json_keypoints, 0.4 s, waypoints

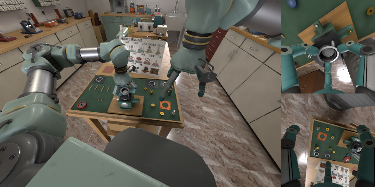R 380 -5 293, 0 0 -100, 0 100 0, 142, tips 0 -82 147, 71 41 147, -71 41 147. L 416 255 136, 2 1 -100, 25 -97 -1, 47, tips 0 31 131, 25 -17 125, -28 -16 129. Base. Head 22 47. Camera 93 28 536, 63 25 -73, 37 -93 0
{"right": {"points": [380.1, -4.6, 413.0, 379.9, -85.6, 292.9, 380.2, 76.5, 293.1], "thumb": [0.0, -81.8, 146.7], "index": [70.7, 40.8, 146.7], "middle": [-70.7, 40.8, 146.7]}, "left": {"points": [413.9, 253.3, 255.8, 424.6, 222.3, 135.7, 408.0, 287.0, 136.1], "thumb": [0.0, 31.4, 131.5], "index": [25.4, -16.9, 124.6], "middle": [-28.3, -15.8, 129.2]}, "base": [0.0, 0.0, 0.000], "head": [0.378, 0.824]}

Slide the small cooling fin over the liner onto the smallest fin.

{"right": {"points": [383.4, -2.2, 412.2, 383.0, -83.3, 292.3, 383.2, 78.8, 292.1]}, "left": {"points": [417.7, 256.1, 258.4, 426.3, 225.1, 138.4, 410.4, 287.3, 138.4], "thumb": [0.0, 31.0, 133.2], "index": [24.9, -14.6, 129.6], "middle": [-26.3, -13.9, 131.2]}, "base": [0.0, -0.1, 0.000]}
